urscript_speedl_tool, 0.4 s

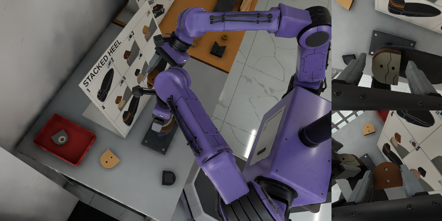R 60 713 466, -42 84 -35, -65 0 76, 55. L 81 761 342, -3 100 1, 33 0 94, 80. Base. Camera 940, 11 90 43, 99 -13 0

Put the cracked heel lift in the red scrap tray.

speedl(in_tool([0.000, 0.000, 0.000, 0.00, 0.00, 0.00]), a=5) # right
rq_move(132) # right
speedl(in_tool([0.001, 0.000, 0.003, 0.00, 0.00, 0.00]), a=5) # left
rq_move(37) # left
set_base([0.000, 0.000, 0.000])
